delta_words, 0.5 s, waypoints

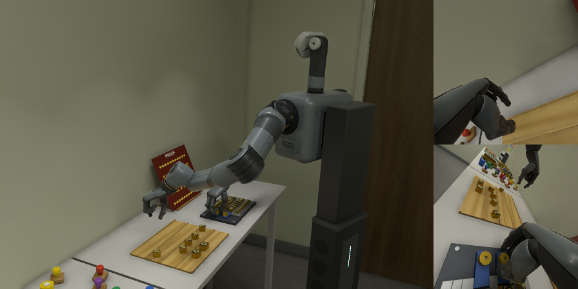R 18 773 1656, -1 100 0, -84 -1 -55, 27, tips 17 25 123, 25 69 124, 6 69 124, -13 40 67. L -228 679 1401, -3 100 2, 98 4 -22, 16, tips 16 -24 123, 25 -68 125, 6 -44 75, -13 -40 66. Base. Camera 1613, 1 27 96, 100 -2 0

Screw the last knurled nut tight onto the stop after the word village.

R left 2 down 1 tipnear 1 ccw 18 close 9t500506499i500497500m500495500r500500500 L near 1 open 1t500500500i500500500m500500500r500500500 B500500500
